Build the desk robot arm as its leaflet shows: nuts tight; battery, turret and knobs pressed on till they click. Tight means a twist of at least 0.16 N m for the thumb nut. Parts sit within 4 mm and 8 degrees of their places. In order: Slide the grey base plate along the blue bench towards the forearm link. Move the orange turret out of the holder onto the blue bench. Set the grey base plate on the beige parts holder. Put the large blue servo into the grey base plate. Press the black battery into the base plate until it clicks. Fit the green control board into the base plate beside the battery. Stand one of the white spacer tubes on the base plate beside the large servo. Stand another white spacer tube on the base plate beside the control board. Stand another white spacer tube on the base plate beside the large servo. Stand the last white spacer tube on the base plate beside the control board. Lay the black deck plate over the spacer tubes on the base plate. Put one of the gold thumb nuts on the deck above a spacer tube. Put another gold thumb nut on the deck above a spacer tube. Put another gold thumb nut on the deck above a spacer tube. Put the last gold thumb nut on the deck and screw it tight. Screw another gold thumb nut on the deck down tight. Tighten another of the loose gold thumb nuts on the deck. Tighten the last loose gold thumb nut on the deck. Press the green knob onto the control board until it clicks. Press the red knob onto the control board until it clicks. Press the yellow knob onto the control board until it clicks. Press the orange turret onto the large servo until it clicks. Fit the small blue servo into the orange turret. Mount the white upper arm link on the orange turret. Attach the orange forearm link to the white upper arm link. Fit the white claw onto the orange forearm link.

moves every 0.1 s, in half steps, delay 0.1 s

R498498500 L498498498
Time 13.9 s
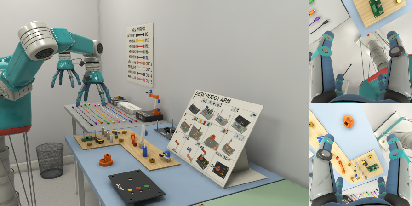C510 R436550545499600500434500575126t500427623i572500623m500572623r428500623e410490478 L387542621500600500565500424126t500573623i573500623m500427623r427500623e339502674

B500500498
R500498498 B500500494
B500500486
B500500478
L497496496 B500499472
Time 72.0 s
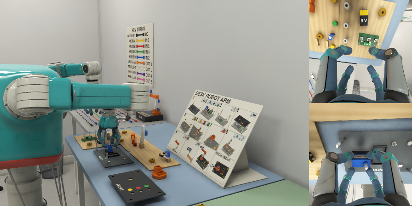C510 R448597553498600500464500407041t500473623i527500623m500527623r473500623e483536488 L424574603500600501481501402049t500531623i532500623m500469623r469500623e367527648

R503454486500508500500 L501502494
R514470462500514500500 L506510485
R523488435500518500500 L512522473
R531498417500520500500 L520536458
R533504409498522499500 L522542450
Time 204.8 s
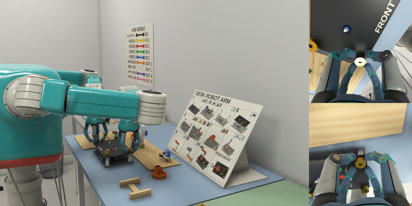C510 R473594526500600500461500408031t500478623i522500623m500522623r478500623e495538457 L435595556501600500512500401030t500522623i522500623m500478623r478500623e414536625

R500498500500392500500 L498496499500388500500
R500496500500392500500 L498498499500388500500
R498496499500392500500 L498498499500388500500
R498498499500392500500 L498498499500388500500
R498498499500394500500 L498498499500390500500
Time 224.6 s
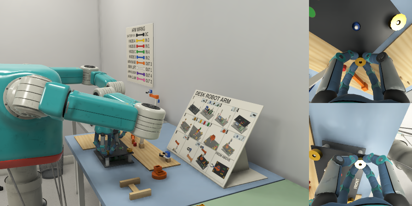C510 R452594517500600500403500526017t500484623i516500622m500515622r485500622e492549457 L456594565500600500402500481018t500515623i515500623m500484622r484500623e416529624

R498498499500410500500t500497499i504500499m500504499r497500499 L500498500500410500500t500503500i503500500m500496500r497500500
R498496499500392500500 L498498499500392500500t500505500i505500500m500495500r495500500
R498496499500390500500i502500500m500502500 L498498499500390500500t500505500m500497501
R500498500500388500500t500498501m500502501r498500501e504474500 L498498499500388500500m500498501
R500498500500388500500t500498501i502500501m500503501r497500501 L498498499500388500500r498500500
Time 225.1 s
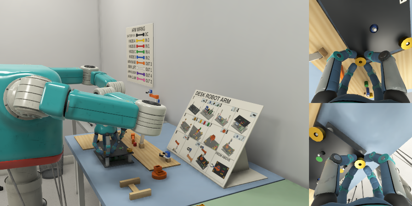C510 R452594517500600500409500459025t500480622i520500622m500519622r481500622e493546457 L457594565500600500436500423028t500521623i521500623m500479622r480500623e416530624

R498498499500388500500 L498496499501390498500m500499500
R498498499500390500500i502500501r498500501 L498498499501390498500
R498496499500390500500t500499500 L498496499500388500500
R498496499500388500500 L498498499500388500500
R498498499500388500500 L498498499500388500500
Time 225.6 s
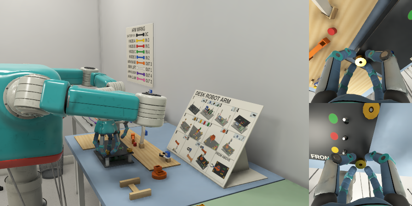C510 R452594517500600500489500401029t500478623i522500623m500521623r478500623e494540458 L457594565500600500534500406031t500522623i522500623m500478623r478500623e415532624

R500498500502388501500 L498498499500388500500
R500496500502388501500 L498496499501390498500
R498496499500388500500 L498496499501390498500
R498498499500390500500 L498498499500388500500
R498498499500390500500 L498498499500388500500
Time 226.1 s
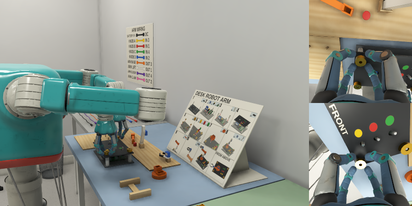C510 R452594517500600500581500441030t500478623i522500623m500522623r478500623e495536458 L456594565500600500598500482031t500522623i522500623m500478623r478500623e415535624

R498498499500390500500 L499498497500390500500
R498496499500388500500 L498498499500388500500
R500496500500388500500 L497498501500388500500
R500498500500388500500t500505500i496500500m500496500r505500500e500482504 L498496499501388498500t500495500i495500500m500505500r505500500
R498498499500388500500 L499496497501388498500
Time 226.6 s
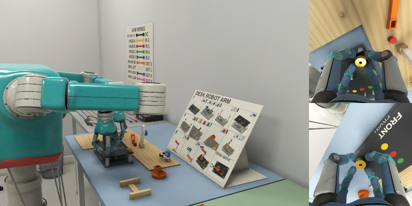C510 R452594517500600500592500540030t500478623i522500623m500522623r478500623e495532459 L456594565500600500565500576031t500522623i522500623m500478623r478500623e414538624

R498496499500414500500t500505500i495500500r505500500 L498498499500414500500t500495500i495500500r505500500
R498498499500458500500t500505500i495500500m500496500r505500500 L499498502500458500500t500495500i494500500m500505500r505500500
Ri495500500m500496500 Lt500499499i497500499m500502499r502500499
Rt500501500i498500500m500498500r502500499 Lt500495497i492500496m500507496r508500496
Rt500504497i494500497m500495497r508500496 Lt500492495i487500492m500513493r513500493
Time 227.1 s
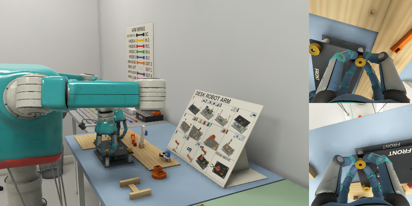C510 R452594517500600500552500585019t500484624i516500623m500517623r483500624e495529459 L456594565500600500510500600021t500517623i517500624m500483623r483500624e414540624

R498498499500526500500t500509495i488500494m500489494r514500493 L498498499500526500500t500491496i486500492m500514493r514500493
R498498499500570500500t500511494i485500491m500486492r517500491 L498496499500570500500i486500493r514500493
R498496499500600500500t500509496i488500494m500489495r514500493 L498494499500600500500
R498496499500610500500i488500494m500489495 L498496499500610500500t500492496m500513493r514500493
R498496499501610498500 L498496499500610500500t500491496i486500493e501482503
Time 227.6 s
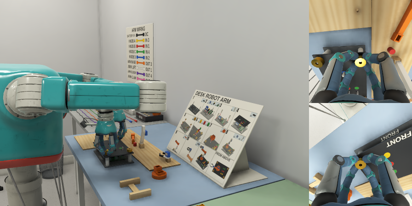C510 R452594517500600500584500555017t500485622i515500622m500516622r485500623e495531459 L456595565500600500552500586017t500515622i515500622m500484622r484500622e414539624

R498496499501612498500 L498494499500612500500m500514493
R498496499500612500500 L498494499500612500500
R498496499500612500500 L498496499500612500500
R498496499500610500500 L498496499500612500500
R498496499500610500500 L498494499500610500500
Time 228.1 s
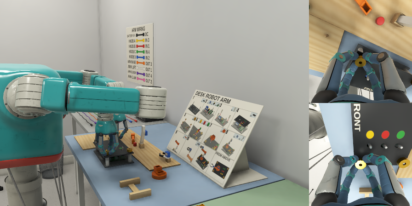C510 R452594517500600500589500455017t500485623i515500623m500516622r485500623e495535458 L457595565500600500600500498017t500515622i515500622m500485622r484500622e415536624

R498496499500612500500e500506500 L498494499500610500500
R498496499500612500500 L498496499500612500500
R498496499500610500500 L498494499500612500500
R498496499501612498500 L498494499500612500500
R496496498499612497500 L498494499500610500500
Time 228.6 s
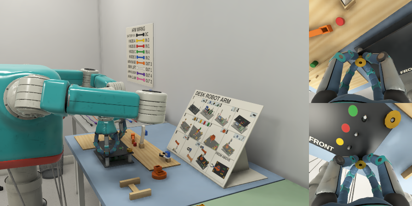C510 R452594517500600500506500400017t500485623i515500623m500516622r485500623e495538458 L457595565500600500548500413017t500515622i515500622m500485622r484500622e415534624

R496496498500612500500 L498494499500612500500
R498496499500612500500 L498494499500612500500t500491495i485500492r515500492e499488502
R498496499500612500500 L498494499500612500500
R496496498500610500500 L498494499500612500500
R496496498500610500500 L498494499500612500500t500490495i484500492m500515493r516500492
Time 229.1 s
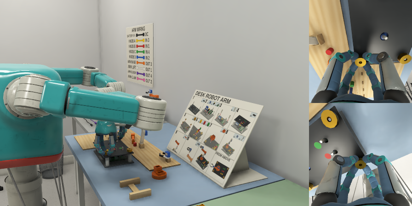C510 R452594517500600500417500445017t500485623i515500623m500516622r485500623e494543457 L456595565500600500449500414017t500515622i515500622m500485622r485500622e415531624

R498496499500612500500t500504498i494500497m500494497r507500497 L498494499500612500500t500495497i492500496m500508496r508500496
R498496499500612500500t500501500i499500500m500500501r501500500 L498494499500610500500t500500501i500500501m500501500r501500500
R498496499500562500500t500498500i502500500m500502500r499500500 L498494499500560500500t500502500i502500500m500498500r499500500
R498496499500472500500t500497500i503500500m500503500r497500500 L498496499500472500500t500503500i503500500m500497500r497500500
R498498499500410500500t500496499i504500499m500504499r497500499 L498498499500412500500t500503499i504500499m500496499r496500499
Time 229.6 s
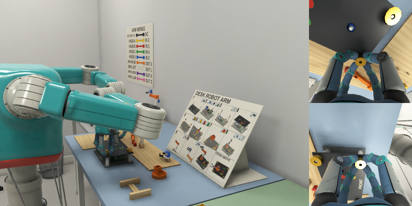C510 R452594517500600500405500531020t500484623i516500623m500517623r483500624e493548457 L457594565500600500401500486020t500517623i516500623m500484623r483500623e416530624

R498498499500392500500t500496500i504500500r496500500 L498498499500392500500m500497500e499500502
R498498499500388500500m500503500r496500500 L497498501501388498500t500502500i503500500r498500500
R498496499500388500500t500498500i503500500 L497498501501388498500t500502501m500498501r498500501
R498496499500388500500i502500500 L498498499500388500500t500502501i502500501
R500496500501388498500t500499500m500501501 L498496499500388500500m500498501
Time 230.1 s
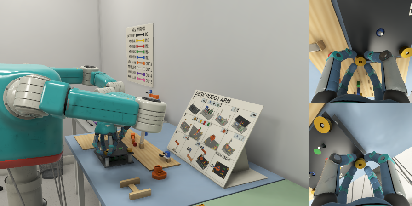C510 R452594517500600500419500441028t500479623i521500623m500521622r479500623e494543457 L456594565500600500453500412027t500520622i520500623m500480622r479500622e415531624

R498498499500390500500m500501501 L498496499500388500500t500501500r499500500
R498498499500390500500 L498498499498390499500i501500500
R498498499500390500500 L498498499500390500500
R498498499500388500500 L498498499500388500500
R500496500500388500500 L500496500501388498500
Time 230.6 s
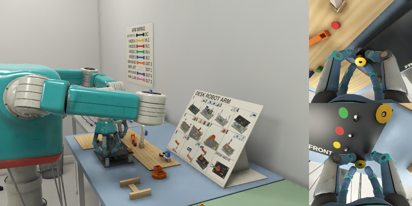C510 R452594517500600500510500401030t500478623i522500623m500522623r478500623e495539458 L456594565500600500553500415030t500522623i522500623m500478623r478500623e415533624

R500496500500388500500 L498496499501388498500
R498496499500390500500 L498498499500390500500
R498498499500390500500 L498498499500390500500
R498498499500388500500 L498498499500388500500
R498498499500388500500 L499498497500388500500
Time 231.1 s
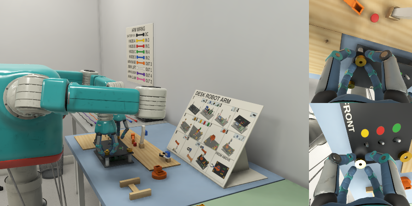C510 R452594517500600500591500459030t500478623i522500623m500522623r478500623e495535459 L456594565500600500600500503030t500522623i522500623m500478623r478500623e415536624

R498496499500388500500 L498496499500388500500e501502498
R498496499500390500500 L498496499500390500500
R498498499500390500500t500504500i496500500m500495500r505500500 L498498499500390500500t500495500i495500500m500505500r504500500
R500498500500388500500 L498498499500388500500
R499496502500414500500t500504500m500495500r505500500 L500498500500414500500i495500500m500506500r504500500
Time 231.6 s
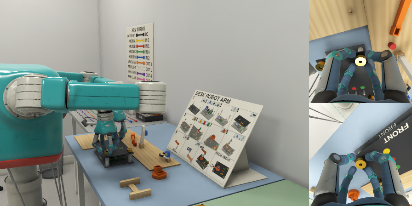C510 R452594516500600500581500559029t500479623i522500623m500521623r479500623e495531459 L456594565500600500548500588029t500521623i522500623m500479623r478500623e414538624

R498496499500458500500t500504500i496500500m500495500r505500500 L500496500500458500500t500495500i495500500m500505500r505500500
R498498499500488500500t500504500i496500500m500496500r504500500e498494504 Li496500500
Rt500499500m500499500r501500500 Lt500498499i497500498m500504498r502500499
Rt500503498i497500498m500494497r506500497 L498498499500500500500t500495497i490500495m500511495r508500496
Rt500509496i490500495m500487493r514500493 Lt500491495i485500492m500516491r513500493
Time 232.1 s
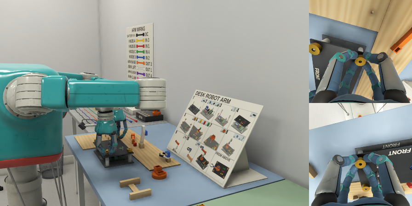C510 R452593517500600500552500586020t500483624i517500623m500517624r483500624e495529459 L457594565500600500510500599019t500516624i517500624m500484624r484500623e414539624

Rt500514493i483500491m500481489r520500489 Lt500492496i488500494m500513493r511500495
R498498499500526500500t500514493i482500490m500480489r520500488 L498496499501526498500t500492496i488500494m500513493r510500495
R498496499500570500500m500481490r519500489 L498496499501570498500
R498496499500600500500t500510495i486500493m500484492r516500492 L498496499500600500500
R498496499500610500500t500508496i489500495m500487494r513500494 L498496499500610500500
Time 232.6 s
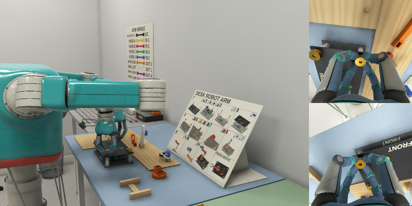C510 R452594517500600500571500570016t500485622i515500622m500515622r485500623e495530459 L457594565500600500534500594016t500515623i515500623m500485623r485500622e414539624

R498496499500612500500 L498496499500610500500
R498496499500610500500 L498496499500610500500
R498498499500612500500r514500493 L498496499500612500500
R498496499500612500500 L498496499500612500500
R498496499500612500500e500506500 L498496499500612500500
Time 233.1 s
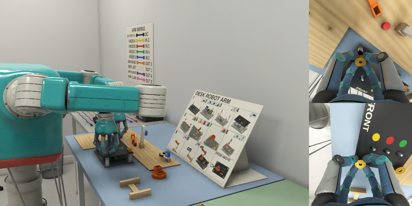C510 R452594517500600500597500475017t500484622i516500622m500515623r485500623e495534458 L456594565500600500598500520016t500515623i515500623m500485623r485500622e415536624

R497498501501612498500 L498496499500612500500
R498496499501612498500 L498496499500612500500
R498496499500612500500 L498496499500612500500
R498496499500612500500i489500494 L498496499500612500500
R498496499500610500500 L498496499500612500500
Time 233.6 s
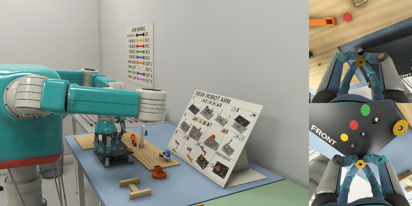C510 R452594517500600500526500404017t500484622i516500622m500515623r485500623e495537458 L456595565500600500566500425016t500515623i515500623m500485623r485500622e415534624

R498498499500610500500 L498496499500612500500
R498496499500612500500 L498496499500612500500
R498496499500612500500 L498496499500610500500
R498496499500612500500 L498496499500612500500e499488502
R498496499498612499500 L498496499500612500500
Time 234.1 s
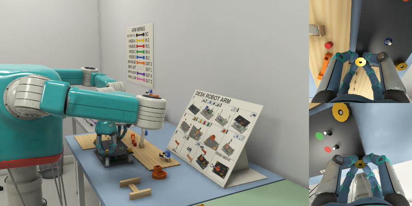C510 R452594517500600500423500436017t500484622i516500622m500515623r485500623e494543457 L456595565500600500458500409016t500515623i515500623m500485623r485500622e415531624

R498496499498612499500 L498494499500612500500
R498496499501610498500t500504498i494500498m500493497r507500497 L498494499500610500500t500496498i494500497m500507497r505500498
R498496499501612498500t500499500i499500500m500499500r500500501 L498496499500612500500t500499500i499500500m500501500r501500500
R498496499500562500500t500498500i501500500m500501500r499500500 L498496499500562500500t500502500i502500500m500499500r499500500
R498498499500472500500t500497500i503500500m500503500r497500500 L498496499500472500500t500503500i503500500m500497500r497500500
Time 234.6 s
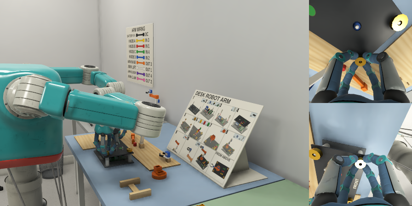C510 R452594517500600500403500525018t500483623i516500623m500515623r484500624e493548457 L456595565500600500402500480018t500516623i516500623m500484623r484500622e415530624

R498498499500410500500t500497500i504500500m500504500r496500499 L498496499500410500500t500504499i504500499m500497499r496500499
R498498499500392500500t500497500i504500500m500504500 L498498499500392500500t500504500i504500500m500496500r496500500
R498498499500390500500m500504500r496500500 L498498499500390500500m500496500
R498498499500388500500 L498496499500388500500e500500500
R498496499500388500500t500499500 L498496499500388500500t500501500i502500500m500498500r498500501
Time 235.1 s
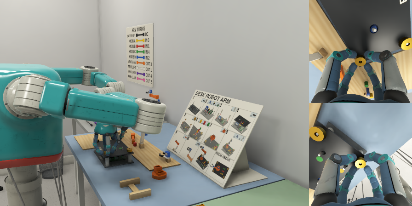C510 R452594517500600500409500459027t500479623i520500623m500520623r480500623e494544457 L456594565500600500436500423027t500521623i520500623m500480623r480500622e415531624

R500496500500390500500i501500501 L498498499500390500500
R500498500500390500500m500501500 L498498499500390500500t500501500i501500500m500499500
R498498499500388500500 L500498500500388500500
R499496497500388500500 L500498500500388500500
R498496499500388500500 L498498499501388498500
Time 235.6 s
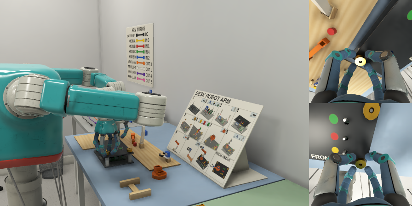C510 R452594517500600500490500401030t500478623i522500623m500522623r478500623e494539458 L457594565500600500534500406030t500522623i522500623m500478623r478500623e415533624

R498496499500388500500 L498496499501388498500
R498498499500388500500 L498496499500388500500
R500498500502388501500 L498498499500388500500
R500498500500390500500 L498498499500390500500
R498498499500390500500 L498496499500390500500
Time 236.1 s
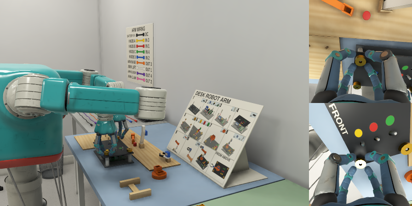C510 R452594517500600500581500442030t500478623i522500624m500522623r478500623e495535458 L457594565500600500599500483031t500522623i522500623m500478623r478500623e415535624

R498496499500388500500 L498496499500388500500
R498496499500388500500 L498498499500388500500e500504500
R498498499500388500500 L498498499500388500500
R498498499500388500500t500504501i494500500m500494500r506500500 L498498499500388500500t500496500i496500500m500505500r505500500
R498496499500390500500e500480504 L498498499500390500500
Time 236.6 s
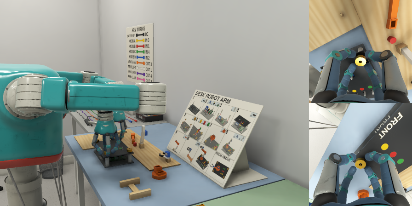C510 R452594517500600500591500541030t500478623i522500624m500522623r478500623e495532459 L457594565500600500564500577031t500522623i522500623m500478623r478500623e414537624

R497496501500414500500t500505501i494500500 L498498499500414500500t500496500i496500500m500505500r505500500
R498498499500458500500t500502499i498500499m500498499r502500499 L498496499500458500500t500496500i496500500m500505500r505500500
Rt500506498i492500497m500493497r508500497 Lt500496500i496500500m500504500
Rt500509496i487500494m500487494r513500494 Lt500499500i499500500m500502499r502500499
Rt500508496i487500494 Lt500495497i493500496m500509495r509500495
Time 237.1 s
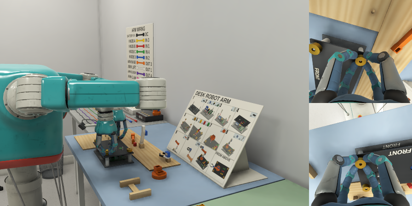C510 R452594517500600500552500585018t500484623i516500623m500516623r484500623e495529459 L457594565500600500510500600020t500517624i517500623m500483624r483500624e414539624

R498496499500526500500t500509495i486500493m500487493r514500493 L497498501500526500500t500491495i487500493m500514492r515500492
R498496499500570500500 L497498501500570500500
R498496499500600500500t500508496 L498496499501600498500
R498496499500610500500m500487494 L500496500501610498500t500491496i487500494m500515493r516500492
R498496499500612500500 L500496500500612500500t500492496i489500495m500512494r514500493
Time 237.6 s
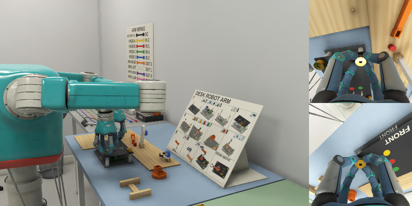C510 R452594517500600500589500546016t500485623i515500623m500515622r485500623e495531459 L456595565500600500560500580018t500516622i516500622m500485622r484500623e414538624

R498496499500612500500 L500496500500612500500
R498496499500610500500 L498496499500610500500
R498496499500612500500 L498496499501612498500t500492496i488500494m500514493r514500493
R498496499500612500500 L500496500501612498500i489500495m500512494r513500493
R498496499498612499500 L500496500500612500500
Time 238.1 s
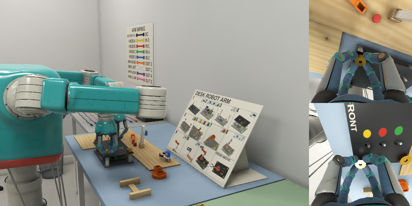C510 R452594517500600500578500438016t500485623i515500623m500515623r485500623e495535458 L456595565500600500598500478018t500516622i516500622m500485623r485500623e415535624

R498496499500612500500 L500496500500612500500i488500494m500513493r514500493
R498496499501612498500 L498496499500612500500t500490495i486500493m500515492r516500491
R498496499500612500500 L498494499500612500500t500489494i484500492m500517491r518500490
R498496499500612500500 L498494499500612500500t500490495i486500493m500515492r516500491
R498496499500610500500 L498496499500610500500t500492496i489500495m500512494r513500493e504482497
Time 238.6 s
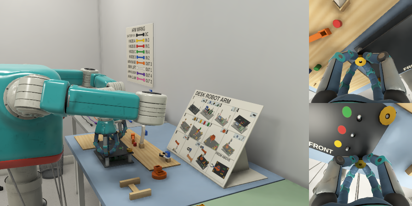C510 R452594517500600500495500400016t500485623i515500623m500515623r485500623e495539458 L456595565500600500539500408017t500516622i515500622m500485622r485500623e415534624

R498496499500610500500 L498494499500610500500
R498496499500612500500 L498494499500612500500
R498496499498612499500 L498496499500612500500
R498496499498612499500 L498496499500612500500
R498496499501612498500 L498494499500612500500
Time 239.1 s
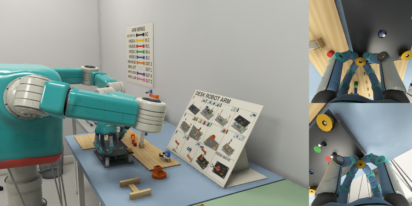C510 R452594517500600500411500454016t500485623i515500623m500515623r485500623e494544457 L457595565500600500440500420017t500516622i516500622m500485623r485500623e415530624

R498496499501612498500t500504498i493500497m500493497r507500497e496514498 L498494499500612500500t500496498i494500497m500506497r507500497
R498496499500612500500t500499500i499500500m500499500r501500500 L498496499500612500500t500499500i499500500m500501500r501500500
R498496499500562500500t500498500i501500500m500501500r499500500 L498496499500562500500t500501500i501500500m500499500r498500500
R498496499500474500500t500497500i503500500m500503500r497500500 L498496499500474500500t500503500i502500500m500498500r497500500
R498498499500414500500t500497499i504500499m500504499r496500499 L498496499500414500500t500504499i503500499m500497499r497500499
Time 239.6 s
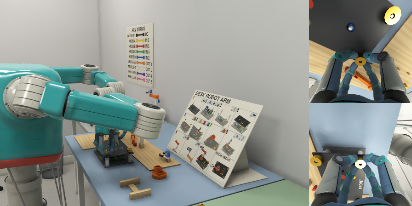C510 R452594517500600500404500528020t500483623i516500624m500517623r483500623e493548457 L457594565500600500401500483021t500518623i517500623m500483623r483500623e416529624

R498498499500394500500t500496500i506500500m500505500r495500500 L498496499500396500500i503500500
R498498499500392500500i504500500 L498498499500392500500t500502500i503500500m500496500r497500500
R498496499500394500500 L498498499500392500500t500501501i503500501
R498496499500392500500t500498500i501500500 L498498499500392500500t500501501m500497501r498500501
R498496499500392500500 L498496499500392500500
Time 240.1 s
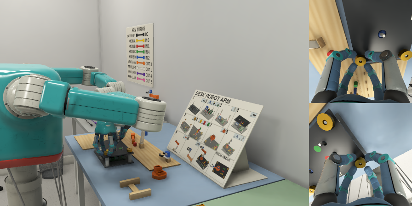C510 R452594517500600500423500436029t500479623i522500623m500521623r479500623e494543457 L457594565500600500459500409029t500521623i521500623m500479623r479500623e415531624

R498498499500392500500m500501500 L498498499500392500500r499500500
R498498499500392500500 L498498499500392500500r499500500
R500498500500392500500 L498498499501392498500
R498498499500392500500 L498496499501392498500e500502500
R498496499500392500500 L498496499500392500500
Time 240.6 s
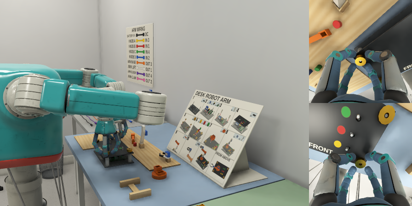C510 R452594517500600500515500401031t500478623i522500623m500522623r478500623e494539458 L456594565500600500556500417030t500522623i522500623m500478623r478500623e415533624

R498496499500394500500 L498496499500394500500
R500498500500394500500 L498498499500394500500
R500498500500392500500 L498498499500392500500
R498496499500392500500 L498498499500390500500
R498496499500392500500e501482503 L498498499500392500500
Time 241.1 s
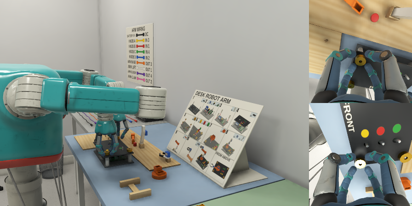C510 R452594517500600500591499460031t500478623i522500623m500522623r478500623e495535459 L456594565500600500600500504030t500522623i522500623m500478623r478500623e415535624

R498498499500392500500 L498498499500392500500
R498498499500392500500 L500496500500392500500
R498496499500392500500t500507501i495500500m500495500r505500500 L500496500500392500500t500495500i495500500m500505500r505500500
R500496500500392500500t500509501 L498498499500392500500
R498498499500408500500t500504500i495500500r505500500 L498498499501408498500t500495500i495500500m500505500r505500500
